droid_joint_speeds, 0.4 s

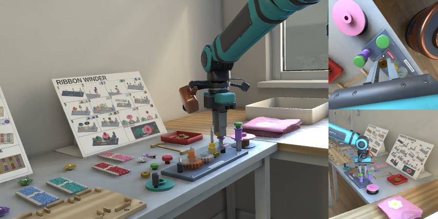R joints 29 1 109 0 70 -98, 576 -290 81, 0 0 -100, -93 37 0, 22. Camera -60 538 311, 72 -68 -15, -69 -72 -6

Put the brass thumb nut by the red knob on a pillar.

[0.01, 0.01, 0.03, 0.00, -0.03, -0.01, 1.00]
